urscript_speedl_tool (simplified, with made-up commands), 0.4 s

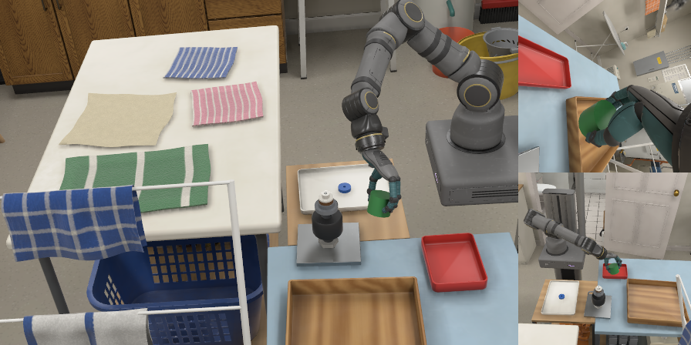R 163 1034 1258, -23 93 -28, 56 -11 -82, 44, tips 13 9 105, 17 66 105, 3 65 106. Base. Camera 1221, -6 59 80, 100 10 0

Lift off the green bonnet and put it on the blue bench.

speedl(in_tool([0.081, 0.028, 0.176, 0.23, 0.52, 0.27]), a=5)
rq_move(163)
set_thumb([0.003, 0.033, -0.013])
set_index([0.001, -0.019, -0.007])
set_middle([0.002, -0.009, -0.003])
set_base([0.000, 0.000, 0.000])
